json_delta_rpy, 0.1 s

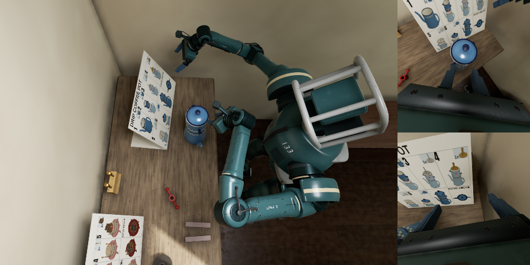R 510 -471 247, 57 2 -82, 3 -100 0, 110. L 357 -106 336, 38 -41 -83, -74 -67 0, 36. Base. Camera 487 318 1250, -7 -37 -93, -100 3 6

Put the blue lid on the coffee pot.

{"left": {"position": {"x": -7.1, "y": 7.7, "z": 2.0}}}
